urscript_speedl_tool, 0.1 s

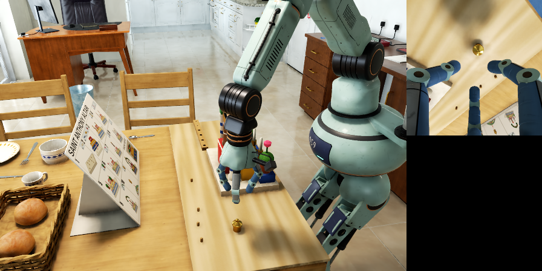R 79 529 683, 1 100 0, -95 1 -31, 46, tips 0 -32 147, 27 15 147, -26 16 146. Base. Camera 663, -1 47 88, 100 2 0

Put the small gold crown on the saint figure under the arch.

speedl(in_tool([0.029, 0.008, 0.138, 0.00, 0.00, 0.00]), a=5)
rq_move(173)
set_thumb([0.000, 0.000, 0.000])
set_index([0.000, 0.000, 0.000])
set_middle([0.000, 0.000, 0.000])
set_base([0.000, 0.000, 0.00])
